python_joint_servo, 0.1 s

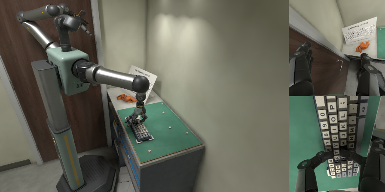R joints 92 70 -122 118 -64 -10 -25, 369 -368 47, -6 1 -100, -93 35 6, 13, tips 0 -16 129, 23 96 135, 0 14 131, -23 101 131. L joints 31 143 50 131 -74 45 -128, 328 244 675, 75 16 -64, -17 -89 -41, 126, tips 0 76 145, 23 -74 147, 0 -74 147, -23 -74 147. Torso joints 845. Base. Camera -322 -1169 871, 59 64 -48, 74 -67 2
right.servo_j([1.613, 1.216, -2.136, 2.051, -1.124, -0.176, -0.429])
right.gripper.move(0.013)
right.move_thumb(0.000, -0.016, 0.129)
right.move_index(0.023, 0.096, 0.135)
right.move_middle(0.000, 0.014, 0.131)
right.move_ring(-0.023, 0.101, 0.131)
left.servo_j([0.545, 2.496, 0.868, 2.295, -1.297, 0.784, -2.236])
left.gripper.move(0.126)
left.move_thumb(0.000, 0.076, 0.145)
left.move_index(0.023, -0.074, 0.147)
left.move_middle(0.000, -0.074, 0.147)
left.move_ring(-0.023, -0.074, 0.147)
torso.move(0.845)
base.move(0.000, 0.000, 0.000)

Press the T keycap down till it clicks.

right.servo_j([1.619, 1.223, -2.132, 2.062, -1.134, -0.175, -0.424])
right.gripper.move(0.010)
right.move_thumb(0.000, -0.014, 0.129)
right.move_index(0.023, 0.103, 0.129)
right.move_middle(0.000, 0.012, 0.131)
right.move_ring(-0.023, 0.103, 0.130)
